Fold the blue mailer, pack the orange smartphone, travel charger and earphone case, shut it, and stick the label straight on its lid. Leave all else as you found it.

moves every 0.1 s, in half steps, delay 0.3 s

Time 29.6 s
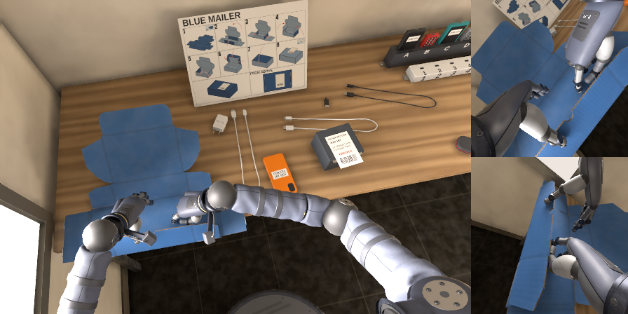C563 R471741320508600499401508514000t532578594i529611621m505540564r490538559l478538555e569706312 L435731317499600495483495402096t516511623i521394624m504393626r488393622l472397603e414694219

hold
Ri500484504
Ri500485504
hold
Ri500485505
hold
Ri500483505 Lt497496501
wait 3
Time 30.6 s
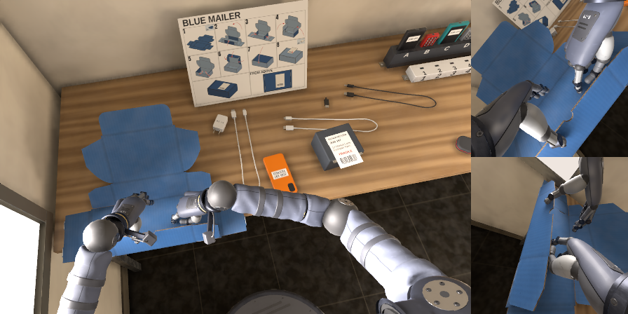C563 R471741320508600499401508514000t532578594i529611621m505540564r490538559l478538555e569706312 L435731317499600495483495402096t515511622i521394624m504393626r488393622l472397603e414694219

Ri499482505
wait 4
Ri499482505
Lt498496500
hold
Ri500481505
hold
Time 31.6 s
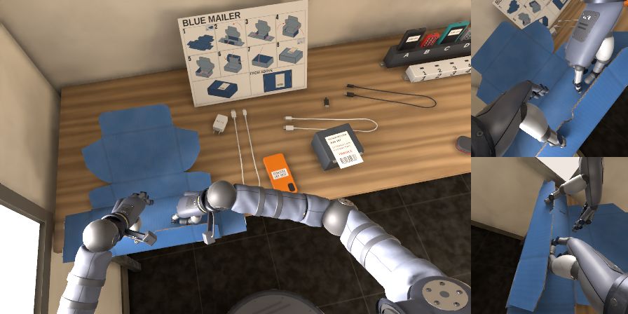C563 R471741320508600499401508514000t532578594i529610621m505540564r490538559l478538555e569706312 L435731317499600495483495401096t515511623i521394624m504393626r488393622l472397603e414694219

Lt498497501
hold
Lt498496501
hold
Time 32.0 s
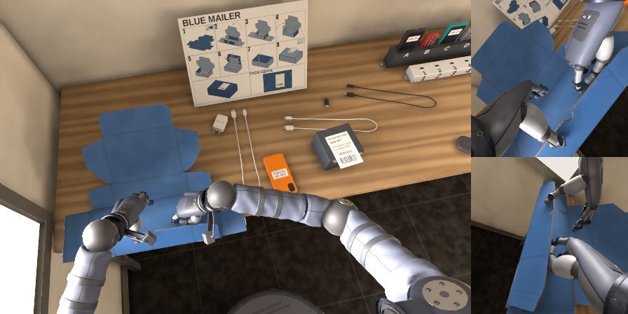C563 R471741320508600499401508514000t532578594i529610621m505540564r490538559l478538555e569706312 L435731317499600495483495402096t515511622i521394624m504393626r488393622l472397603e414694219

hold
hold
hold
Ri499481504
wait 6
L495502474493518501500
L487500449484536504500
Ri499481505 L485502442480542505500t497497500
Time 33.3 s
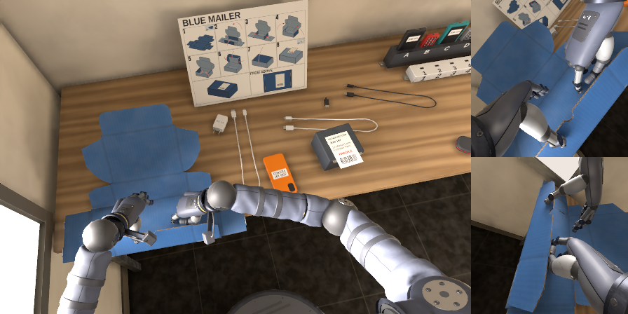C563 R471741320508600499401508514000t532578594i529610621m505540564r490538559l478538555e569706312 L435731317499600495483495402096t515511622i521394624m504393626r488393622l472397603e414694219

L488510447480542505500
L491524462479536507500t498499500
L495536477479530507500t499500500
L497536489487520504500
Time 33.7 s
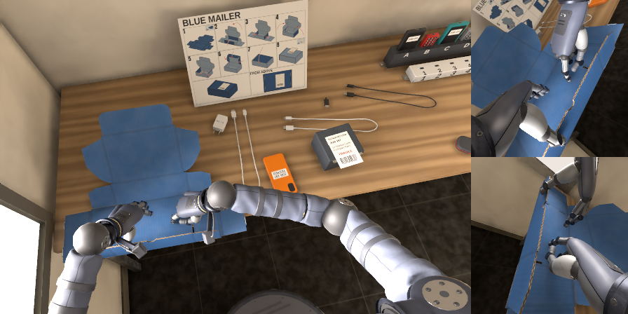C563 R471741320508600499401508514000t532578594i529610621m505540564r490538559l478538555e569706312 L432730306492599486461484409096t514508623i521394624m504393626r488393622l472397603e410689215

L499532496493508501500t500499500
L500528500496504501500t501499500
L499532499
L497532497
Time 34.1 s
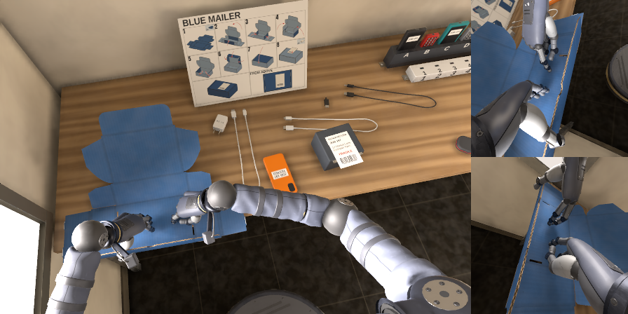C563 R471741320508600499401508514000t532578594i529610621m505540564r490538559l478538555e569706312 L431736301484596478446473420096t513509623i521394624m504394625r488393622l472397603e411690217

L497530494t501500500
Lm499496501
Lm499495502
Ri500479505 Lm499494502
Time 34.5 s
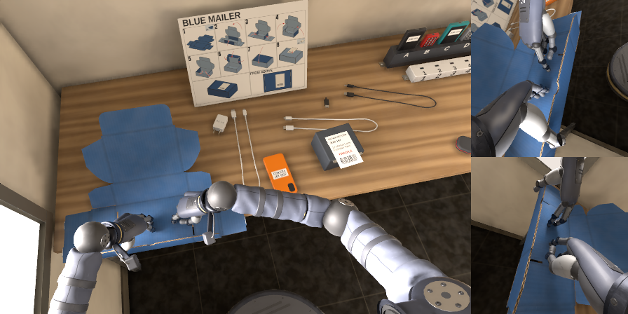C563 R471741320508600499401508514000t532578594i528611621m505540564r490538559l478538555e569706312 L431737302484597480445475420096t515508622i521394624m504397624r488393622l472397603e411690217

Lm499493502
Lm499492501
Lm499491501
hold
Lm499490501
Ri500478505 Lm499489500
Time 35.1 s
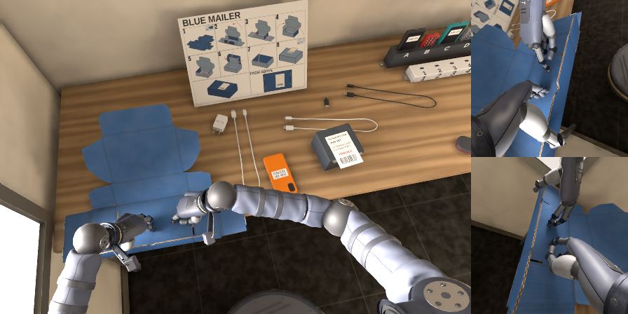C563 R471741320508600499401508514000t532578594i528611621m505540564r490538559l478538555e569706312 L431737302484597481445476420096t516509622i521394624m504397626r488393622l472397603e411690216

hold
Lm499488500
hold
Lt499499500m499487499
Ri500478505 Lm499486499
Ri500477505
Lm499486498
Lm499485498
hold
Lm498484498
hold
Lt498500500m498484497
Lm498483497
hold
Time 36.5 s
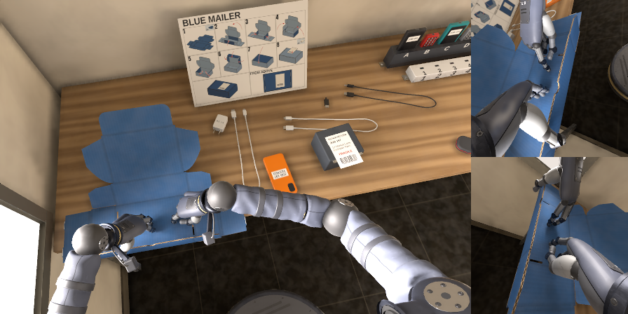C563 R471741320508600499401508514000t532578594i529610621m505540564r490538559l478538555e569706312 L431737302484597481445476420096t515509623i521394624m504395625r488393622l472397603e411690216

Ri500477505
Lm498483497
Lt500500501
Lm498482497
Lt500499500m498482496
Lm498482496
Lm498482496
hold
Lm498482497
hold
Ri500477504 Lm498481497
hold
hold
Ri500478504 Lm498481496
Ri500480504 Lt500500501
hold
hold
Ri500481504 Lt500499500m498481496
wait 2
Ri499482505 Lt500499500
hold
Lt500499500
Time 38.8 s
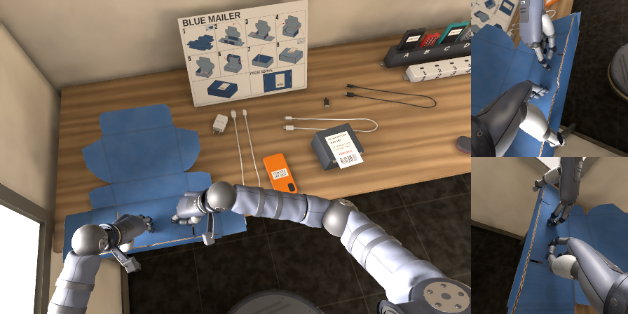C563 R471741320508600499401508514000t532578594i529608622m505540564r490538559l478538555e569706312 L431737301484597481445476420096t516509623i521394624m504394625r488393622l472397603e411690216

Ri499482504
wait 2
Ri500483504
hold
Ri500484503 Lm497480496
Lt499499501
Ri500485503
hold
Lt499499500
Ri500486504
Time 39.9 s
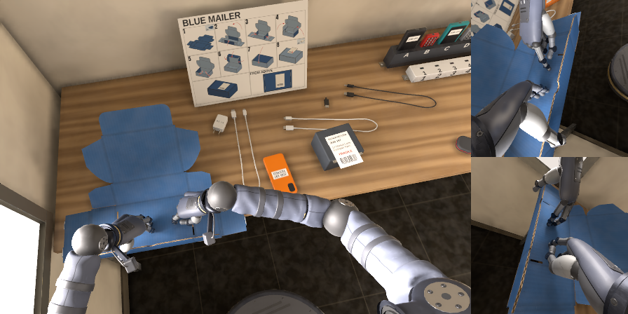C563 R472741320508600499401508514000t532578594i529608622m505540564r490538559l478538555e569706312 L431737301484597481445476420096t516509623i521394624m504394625r488393622l472397603e411690216

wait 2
Ri500486503
Lm498480495
hold
R513514504i500487504
R532476505499494487500
R549438505499490490500
R555418500499490496500i500503499
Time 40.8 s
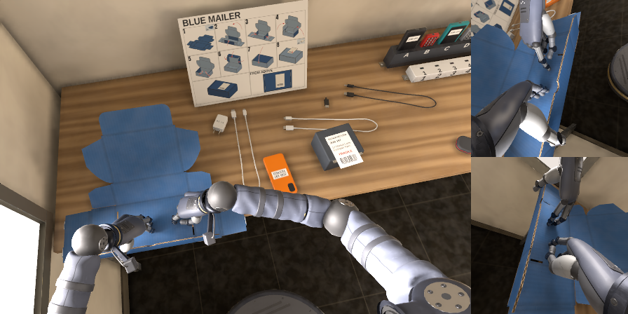C563 R472741320509600499401509514000t532578594i529609621m505540564r490538559l478538555e569706312 L431737301484597481445476420096t515508623i521394624m504394625r488393622l472397603e411690216

R560426487500492497500i500509498
R566446467499496499500i500510497
R570466452499498501500i500508497
R573488440499500501500
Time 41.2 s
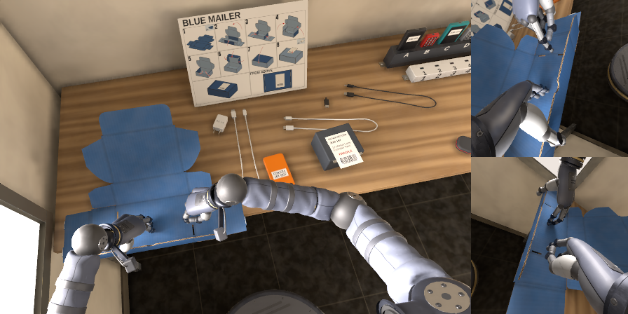C563 R483727318512599500401512508000t532578594i529600625m505540564r490538559l478538555e577702318 L431737301484597481445476420096t515509623i521394624m504394625r488393622l472397603e411690216

R566506439499504504500
R542532451498512507500
R520552472500518508500
R503560497500520511500
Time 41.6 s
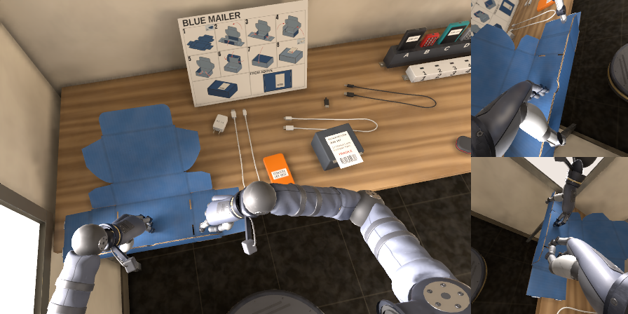C563 R498721307510599500401510508000t532578594i529610621m505540564r490538559l478538555e590706316 L431737301484597481445476420096t515508623i521394624m504394625r488393622l472397603e411690216

R490550521500518511500
R484526546500508503500 Lm497480496
R475502560499500496500
R461492560497498491500
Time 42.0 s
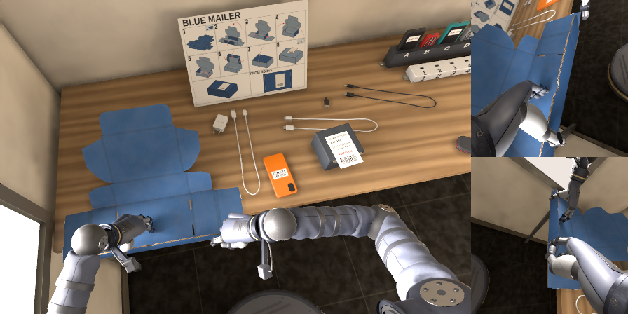C563 R502731301502600500402502521000t532578594i529610621m505540564r490538559l478538555e598713308 L431737301484597481445476420096t515508623i521394624m504394625r488393622l472397603e411690216

R450490551494498491500i499501500 Lt500501500
R440490536493496493500 Lt500500499
R435492522493496493500 Lt500499500
R433496503492498494500i499503499
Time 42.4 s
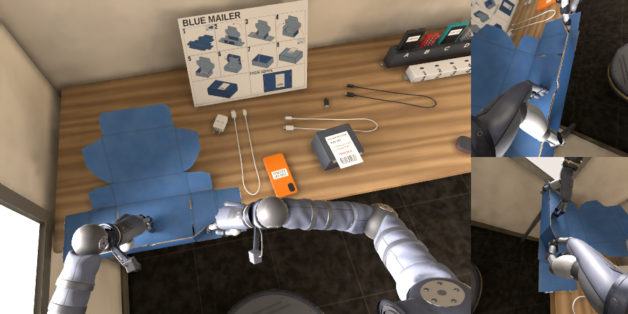C563 R496731312505600499403506522000t532578594i530608622m505540564r490538559l478538555e590709313 L431737301484597481445476420096t515508623i521394624m504394625r488393622l472397603e411690216

R437500486492498494500
R445502472492498494500i500503499 Lt500499501
R458502465492498494500i501503499
R472504463493500496500
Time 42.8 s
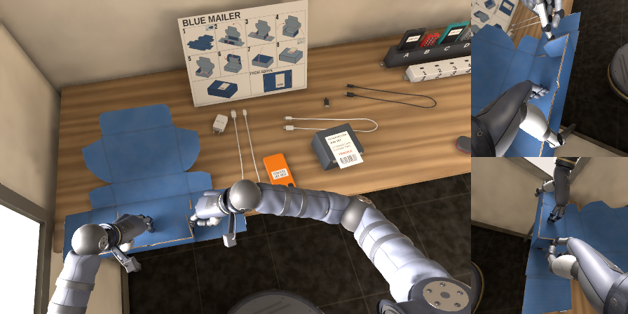C563 R483729314511599493403512519000t532578594i528609622m505540564r490538559l478538555e574705314 L431737301484597481445476420096t515508623i521394624m504394625r488393622l472397603e411690216

R484504469494500497500i502502499 Lt500499500
R492504486
R501504507 Lm497480495
R518504536504500504500i504500500
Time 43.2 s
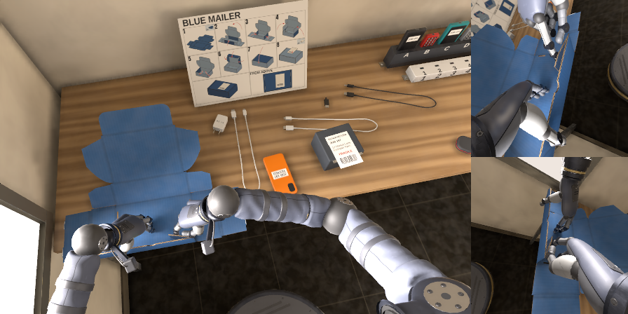C563 R475729305515598488403517517000t532578594i528611621m505540564r490538559l478538555e566705312 L431737301484597481445476420096t516509623i521394624m504394625r488393622l472397603e411690216

R539504557508500506500 Lt498499500
R558500555508502506500i502498500
R570498544507502507500i500498500
R574500539508502511500i499499500e595504509 Lt498499500
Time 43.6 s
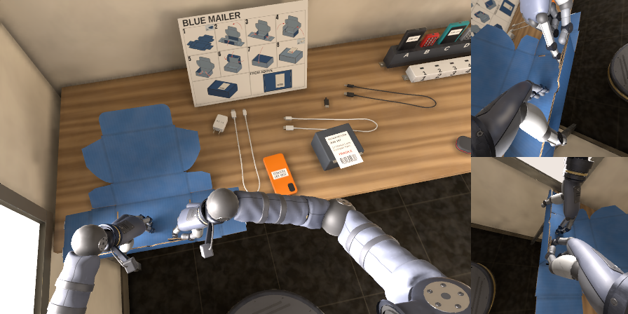C563 R478729309513599490403515518000t532578594i529612621m505540564r490538559l478538555e572705314 L431737301485597482445476420096t517509623i521394624m504393625r488393622l472397603e411690216

R570506546508502517500
R554520567508500528500 Lm497481496
R541536586509500538500
R535544600511500545500
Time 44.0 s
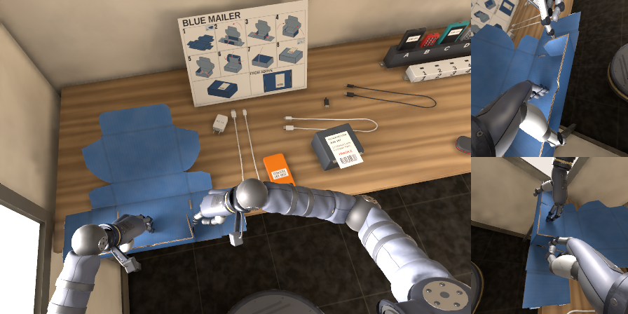C563 R493728318505600497402505520000t532578594i529610621m505540564r490538559l478538555e592707315 L431737301484597481445476420096t516508623i521394624m504394625r488393622l472397603e411690216

R529548602511500548500
R522550604511500545500
R505550598508500537500
R475548580507502521500
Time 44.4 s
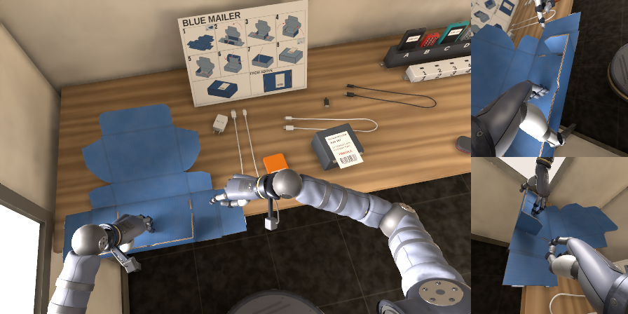C563 R502734336475597504405475519000t532578594i529610621m505540564r490538559l478538555e613709308 L431737301484597481445476420096t515508623i521394624m504394625r488393622l472397603e411690216

R450542549
R442524509500502500500
R454504478499502496500 Lm497481497
R474486459499504493500
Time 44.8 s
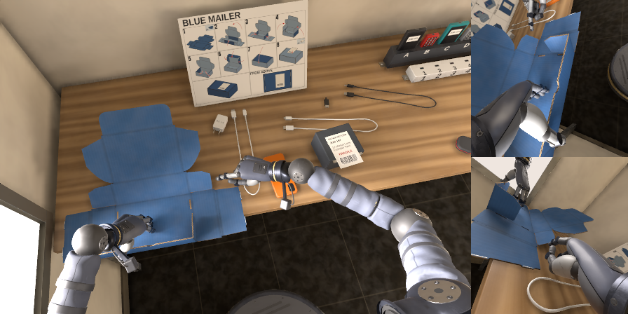C563 R500744354454588510414453518000t532578594i529610621m505540564r490538559l478538555e609710308 L431737301484597481445476420096t515508623i521394624m504394625r488393622l472397603e411690216

R488474447499506493500 Lm498482497
R487474443497508491500
R478478446496508490500 Lt500499500
R465482450497512489500
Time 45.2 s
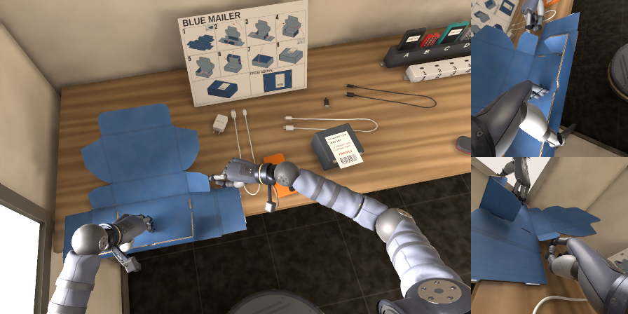C563 R493743348457590510413456520000t532578594i529609621m505540564r490538559l478538555e606713306 L431737302484597481445476420096t515508623i521394624m504394625r488393622l472397603e411690216

R454484455497516489500i500501500
R443490467497520491500 Lm498481496
R435496479497522494500i501501500
R434506492497522494500
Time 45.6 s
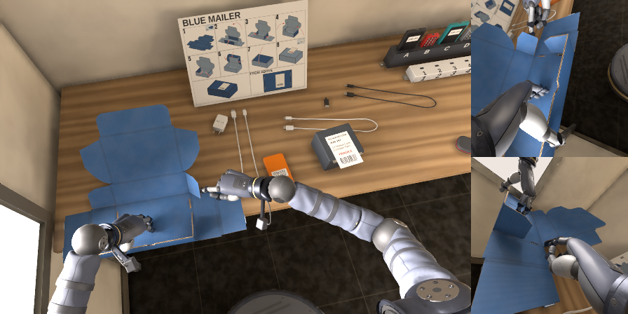C563 R488738336464593512412462529000t532578594i528609621m505540564r490538559l478538555e598719300 L431737302484597482445476420096t516508623i521394624m504394625r488393622l472397603e411690216

R436516503497520494500i501502500 Lm499481496
R446522510499518496500
R459524515499516499500
R469526519499514499500i501502499
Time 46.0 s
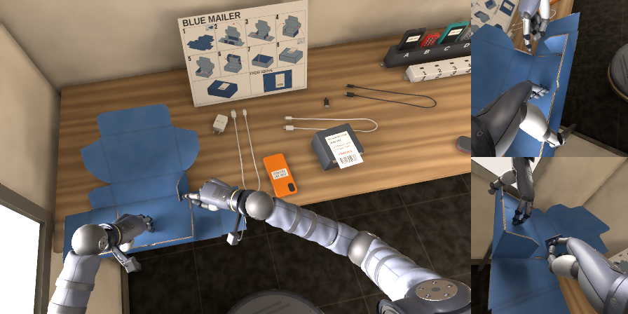C563 R475737332471594515416467544000t532578594i529609622m505540564r490538559l478538555e581723293 L431737302484597482445476420096t516508623i521394624m504394625r488393622l472397603e411690216

R476524518499510499500
R486516511i500502499
R501500504500498500500i500502499
R526476495501490501500e536494523
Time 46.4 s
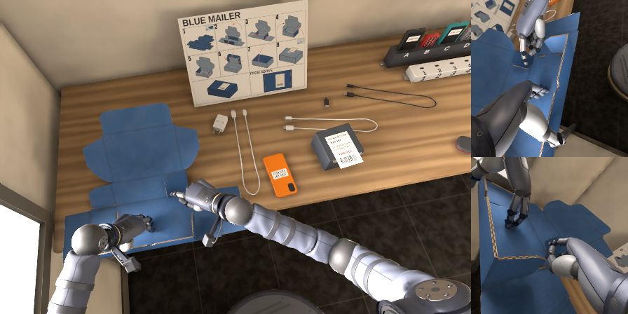C563 R467741334474595517421469553000t532578594i530611621m505540564r490538559l478538555e572724290 L431737302484597482445476420096t516508623i521394624m504394625r488393622l472397603e411690216

R545452487501482501500i499500500e566484548
R558438483501478501500i499499500e573480549
R564436480500482503500i499497501e569484534
R563440470501492504500
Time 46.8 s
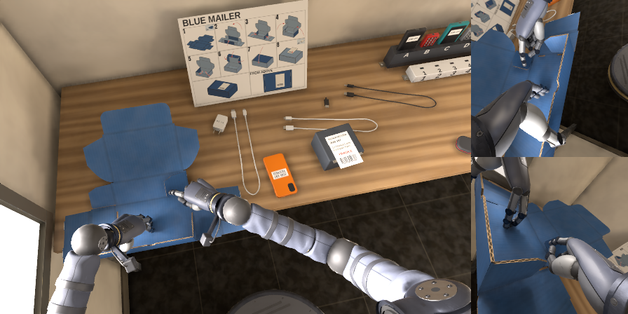C563 R470738333473595517420468550000t532578594i530613620m505540564r490538559l478538555e579722295 L431737302484597482445476420096t516508623i521394624m504393625r488393622l472397603e411690216

R559452451503506506500
R549472424506526509500
R540490406510542513500
R533498399511550514500e502548378
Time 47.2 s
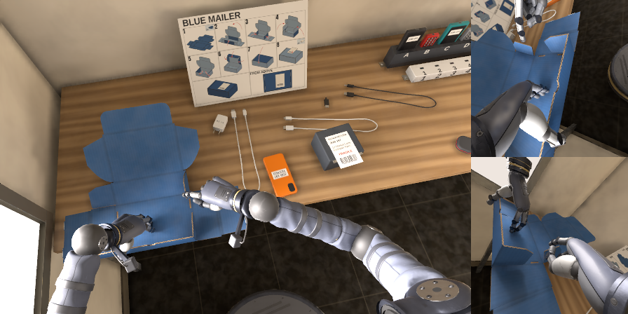C563 R484724326468593517417464542000t532578594i529611621m505540564r490538559l478538555e592722296 L431737302484597481445476420096t516508623i521394624m504394625r488393622l472397603e411690216

R527500404508548514500e501526415
R517500442506530509500e499510459
R505502485503512503500e497504486 Lm498482496
Re497500497
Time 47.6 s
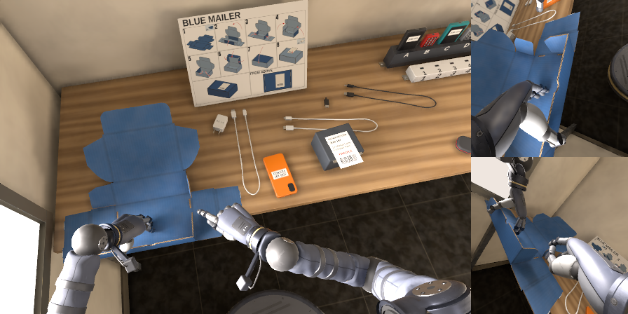C563 R493721306467588534437453561000t532578594i529610621m505540564r490538559l478538555e594731274 L431737301484597482445476420096t516508623i521394624m504393625r488393622l472397603e411690216

hold
R497502503
hold
hold
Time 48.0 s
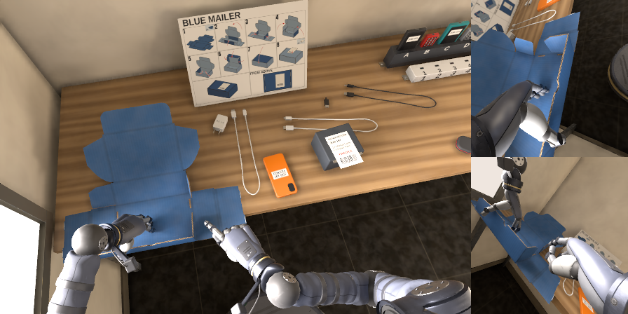C563 R494720301468586539444449566000t532578594i529610621m505540564r490538559l478538555e594731272 L431737302484597481445476420096t516508623i521394624m504393625r488393622l472397603e411690216

hold
hold
hold
hold
hold
hold
hold
hold
Lt499499500
hold
hold
hold
hold
hold
Lm499482497
hold
hold
hold
Lm498482496
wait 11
Rt500492510i499499501m500499506r500499501
Rt497467527i496498502m500502527r500496514l501497505
Rt490440531i494496503m499530554r499510546l501499529
Rt487428518i494496502m499553551r496548560l497524550
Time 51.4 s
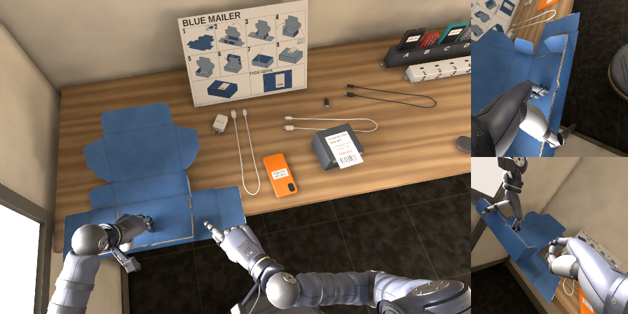C563 R494720301468586539444449566000t532576597i528610622m505540565r490538559l478538555e594731272 L431737302484597482445476420096t516507623i521394624m504393625r488393622l472397603e411690216

Rt486442502m499561529r498572542l491562542
Rt491466496l493562517
Rm500518500r501523499l498541495
Rr500508499l501515493
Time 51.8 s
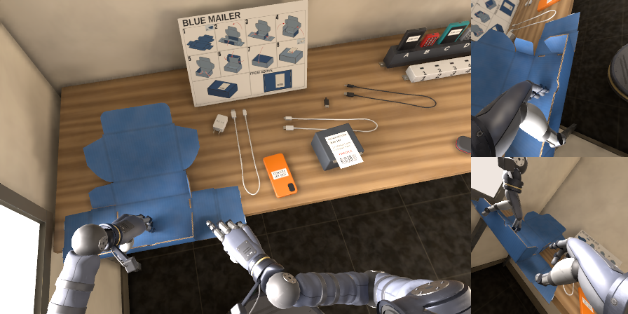C563 R494720301468586539444449566080t519502626i521606624m504588625r487579623l474562608e594731272 L431737302484597482445476420096t516507623i521394624m504393625r488393622l472397603e411690216

Rl501506497
Rm500501500l500503498
Lm499482496
hold
hold
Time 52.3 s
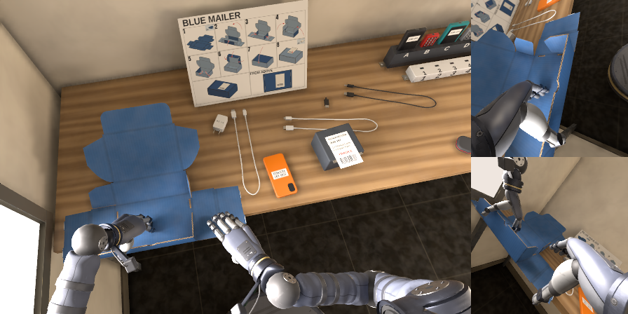C563 R494720301468586539444449566096t515488623i521606624m504606625r488607622l473602603e594731272 L431737302484597482445476420096t516507623i521394624m504393625r488393622l472397603e411690216

hold
hold
hold
hold
Lm498483496
hold
hold
Lm498483496
hold
hold
hold
hold
hold
Lm499483498
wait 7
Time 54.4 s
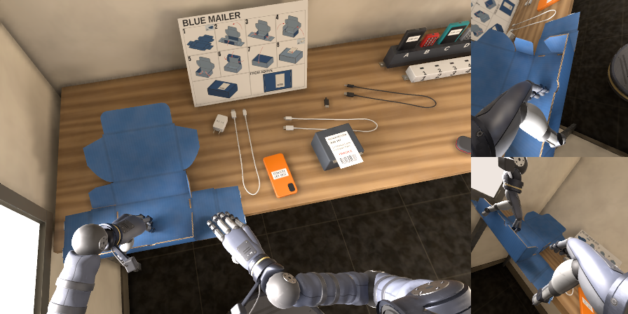C563 R494720301468586539444449566096t515488623i521606624m504606625r488607622l473601604e594731272 L431737302484597482445476420096t516507623i521394624m504394626r488393622l472397603e411690216

hold
Lm499483498
hold
hold
Lm498483497
Lm498483496
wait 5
R493520504514502509500t500510501i500495501m500495500r500495500l499495503
R489536503529504516500
R489544500535504519500t500508501i500494501m500495500r500495500l500495502
R487544498535504519500t500506500i500494500m500495500r500495500l500495502e530500482
R486544497535504519500t500506500i500495500m500495500r500495500l500494502e517500489
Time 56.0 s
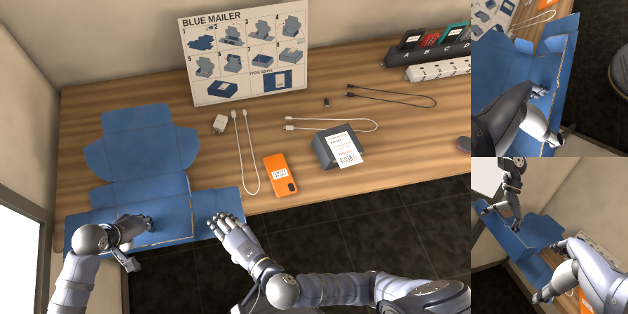C563 R494723301465582546447442562094t515493624i521602625m504603625r488604622l472597606e598732269 L431737302485597482445476420096t516507623i521394624m504394625r488393622l472397603e411690216

R486544500535504519500t500506500i500496500m500495500r500495500l500494501e504500496
R486546500535504519500t500506500i500495500m500495500r500495500l500497500e493500504
R486544503535504519500t500506500i500495500m500495500r500495500l499500499
R486540505534504518500t500505500i500495500m500495500r500495500l499503498
